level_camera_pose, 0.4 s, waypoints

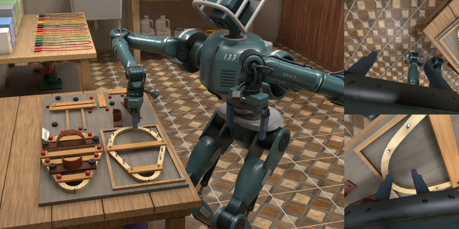R -143 775 1658, 0 100 -1, -8 -1 -100, 45. L 222 581 1200, 0 100 0, -69 0 72, 110. Base. Camera 855, 0 41 91, 100 0 0
R464694665500600499492499400045 L556645550500600500431500572110 B500500500

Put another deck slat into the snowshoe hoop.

R446694697499600500446500416045
